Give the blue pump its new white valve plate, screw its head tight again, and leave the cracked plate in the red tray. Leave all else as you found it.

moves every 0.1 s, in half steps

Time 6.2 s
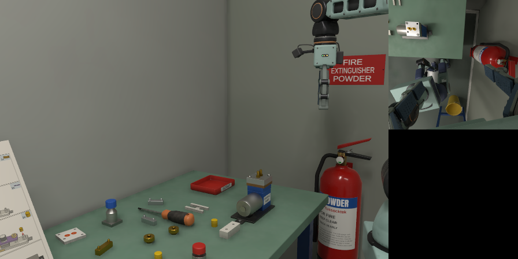C508 R598526510500600500532500595138e628467429

hold
R500494500
R500482500e500482500
R500466500e500464500
R500454500e500456500
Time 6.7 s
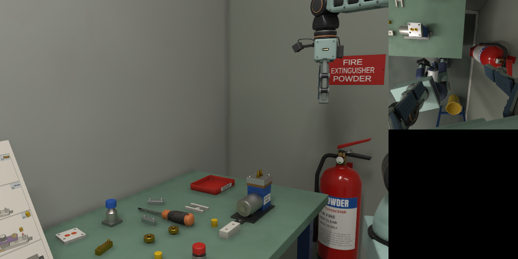C508 R598520510500600500532500595138e628463429

R500448500e499458502
R500454500e499458502
R500460500e500458500
R500462500e500458500
R500460500e500458500
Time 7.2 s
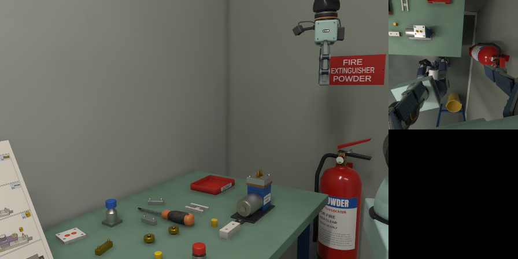C508 R598507510500600500532500595138e628452429

R500466500e501458498
R500480500e501468498
hold
hold
hold
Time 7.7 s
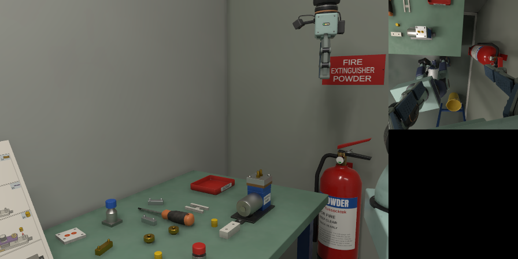C508 R598504510500600500532500595138e628445429

hold
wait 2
Re515502504
Re525504510
Re528506513
Re528506513
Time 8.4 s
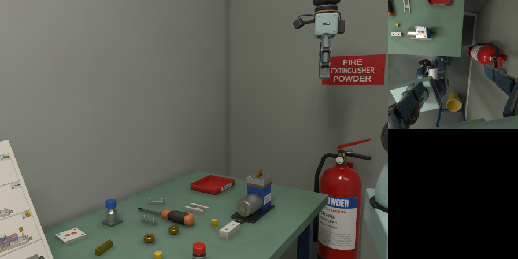C508 R598504510500600500532500595138e632446431

Re531506515
Re535508518
Re536510519
Re533512519
hold
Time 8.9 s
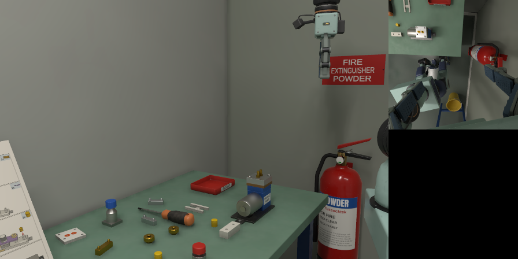C508 R598504510500600500532500595138e641449436

hold
hold
hold
B501502498
B502507495
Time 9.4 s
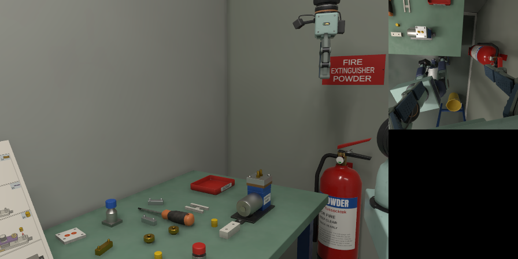C508 R598504510500600500532500595138e641449436

B504512492
R500498497 B505516489
B507520485
B508524482
B509528480
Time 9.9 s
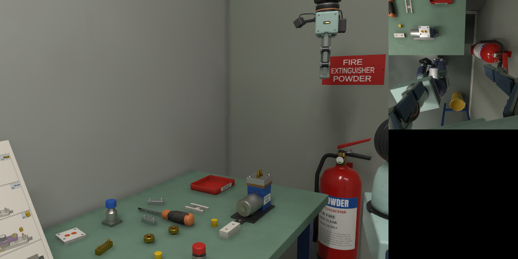C508 R596504504500600499537501593138e636449427

B510531477
B511533475
B512534475
B512536474
B512536473
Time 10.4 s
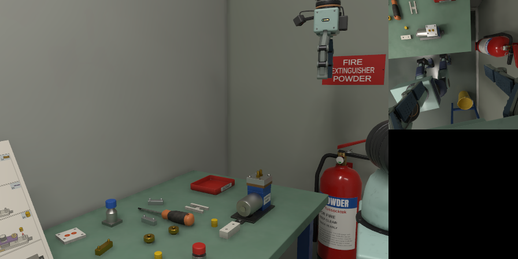C508 R591504491500600500545501589138e624449411

R500500500 B513537472
B513536474
B512535475
B511532476
B510530477
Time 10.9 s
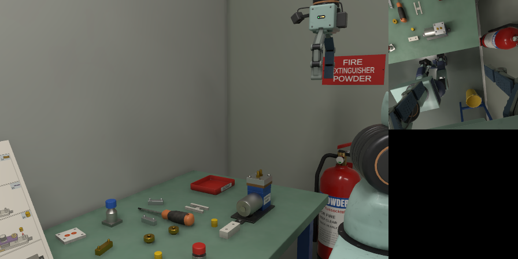C508 R584504477500600500554500584138e609449395

B509528479
B508525482
B507521485
B506516488
B504512491
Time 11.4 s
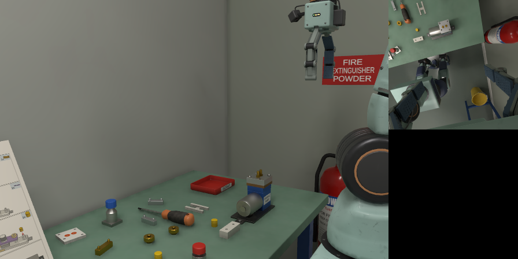C508 R579504469500600500559500581138e599449385

B502507494
hold
hold
hold
hold
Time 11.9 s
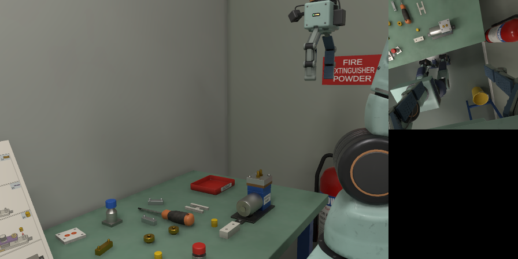C508 R579504468500600500560500580138e597449384

hold
R497500501
R487500506503500499500
R465498512506500496500e476492502
R438500521509500493500e456488504
R414506529512500492500e440486507
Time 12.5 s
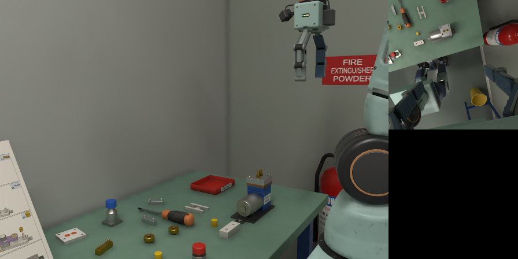C508 R572504471503600504560496580138e592447385

R392516536514498492500e427486513
R372532539514498492500e416488519
R356554535512496492500e410494528
R347576532508496495500
R345598524504496500500
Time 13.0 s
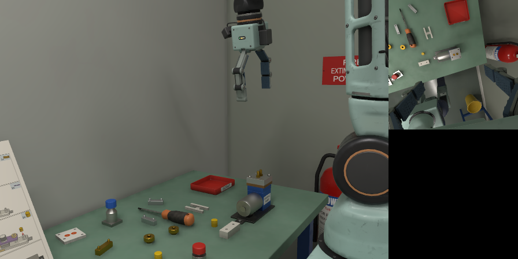C508 R536515480511598514558483580138e567445392

R350618511500496504500e415514549
R357632499497498507500e425520557
R375634487493500508500e435524559
R388630474489502511500e444528558
R403620467489504513500e454528553
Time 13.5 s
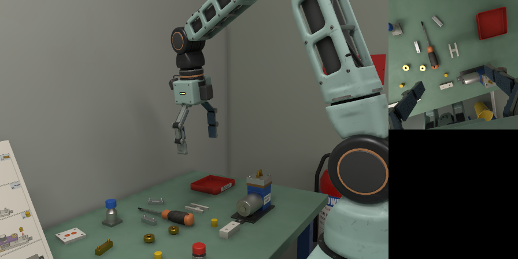C508 R500550479507599508558489581138e546451408

R424600465489504513500e466524545
R444578468489502511500e476520536
R464550478493502508500e486514525
R481526488496502505500e495508513
R493508495
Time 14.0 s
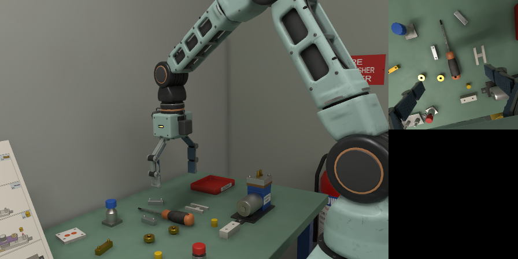C508 R486568472501600500561500580138e539456417

hold
hold
hold
R503508499500500500460
R503518497500500500460
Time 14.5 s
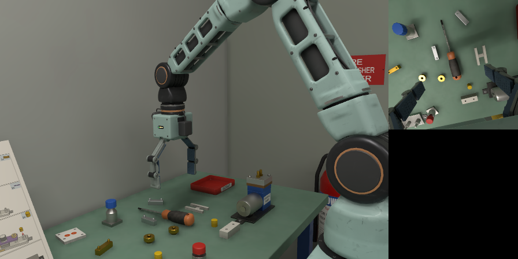C508 R486569472500600500561500580137e539456417

R505532498500500500460
R507542498500500500460
R508550497500500500460
R508552497500498500460
R505550498500498500466
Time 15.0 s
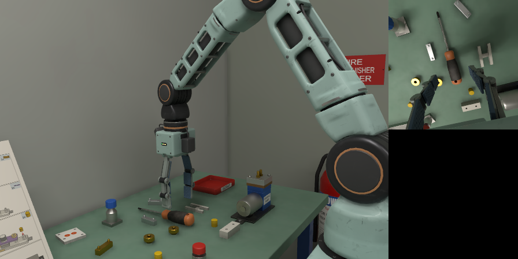C508 R488581471500600500560500580072e537459420

R503546499
R503542499
R500534500
R500524500
R500514500
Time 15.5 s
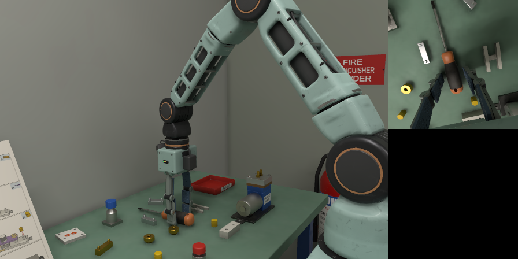C508 R488591471500600500560500580052e533462424

hold
R500502500
R500500500500500500475
hold
hold
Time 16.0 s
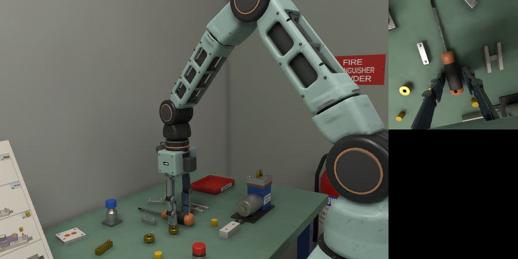C508 R489592471500600500560500580040e533463424

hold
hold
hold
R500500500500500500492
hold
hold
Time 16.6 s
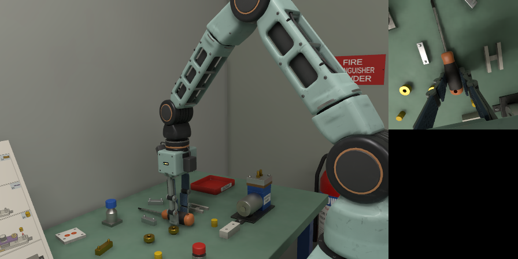C508 R489592471500600500560500580032e533463424

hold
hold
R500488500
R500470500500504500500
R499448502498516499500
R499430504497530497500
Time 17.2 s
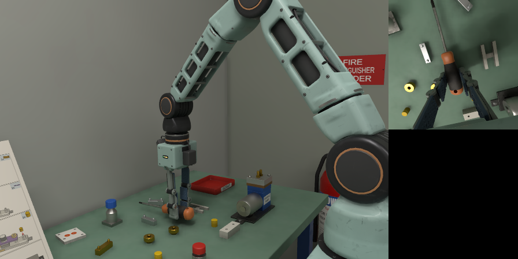C508 R489585471500600499564500577033e535461422

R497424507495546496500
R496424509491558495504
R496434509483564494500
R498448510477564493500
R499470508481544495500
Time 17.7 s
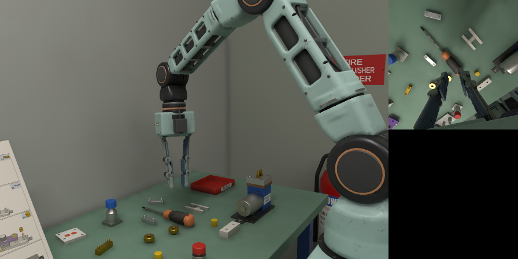C508 R488567473502599487594502533028e535460421

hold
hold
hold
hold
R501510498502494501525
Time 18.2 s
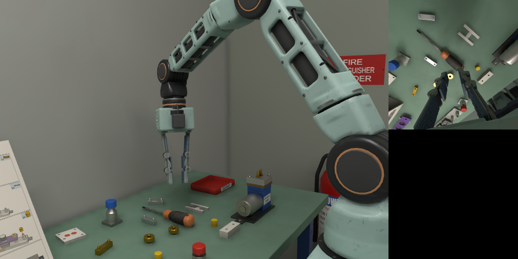C508 R488566474502599483596503527028e535461422

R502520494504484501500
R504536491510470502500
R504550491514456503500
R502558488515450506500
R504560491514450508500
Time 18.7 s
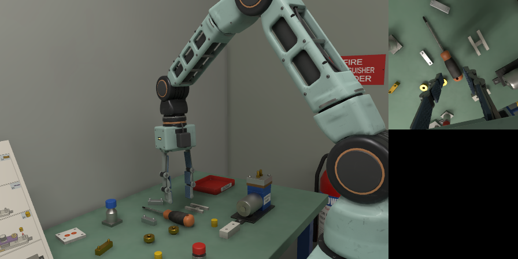C508 R489578471503600494580501559052e535460421

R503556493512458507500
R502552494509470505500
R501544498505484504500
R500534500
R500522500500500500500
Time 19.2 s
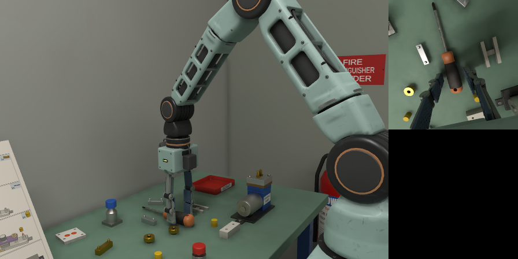C508 R489590470500600500567500574053e534461422

R501514498500500500475
R500506500500500500500
hold
hold
hold
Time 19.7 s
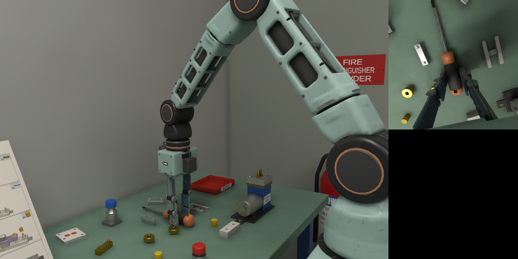C508 R489591470500600500567500574032e533462423

R500500500500500500492
hold
hold
R500486500500502500500
R500470500500504500500
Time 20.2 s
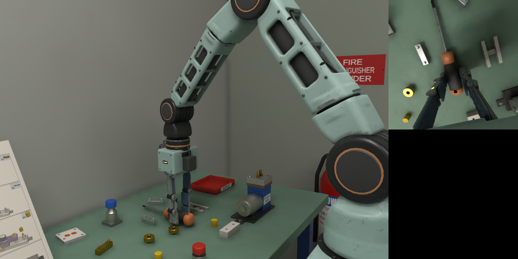C508 R489591470500600500568500574032e533462423

R501448503498516499500
R500432504497530497500
R498424506493546495500
R499426508489558494500
R498436510482562495500
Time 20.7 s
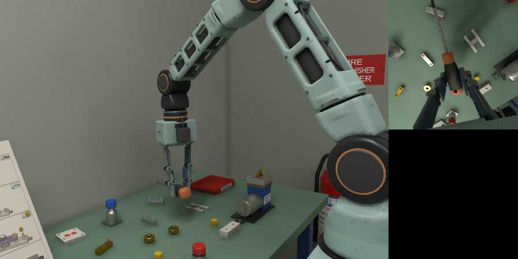C508 R489571472502600493591501541032e536458418

R498446512478562496500
R499458513471562498500
R498464510468560499500
R498468512468558501500
R498468512464558504500
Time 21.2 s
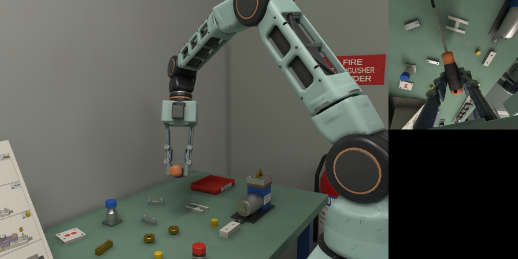C508 R488560475492594466599502484032e535463427

R498468512462554511500
R498466512461552517500
R496466511460552521500
R495466513458552525500
R495472513460546527500
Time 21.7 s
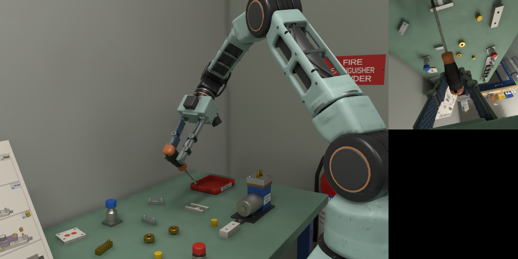C508 R487550478454571446578503437032e542467438

R495478513460540532500
R495488513459534540500
R497496514460528545500
R497506514461522547500
R498516512465516547500
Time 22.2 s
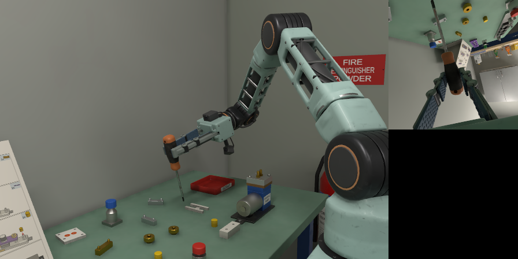C508 R485549482420524445557500418032e553476451

R499526508472510541500
R500534506476506534500
R500530504484502526500e523566545
R499520502490500515500e525546531
R502508501495500507500
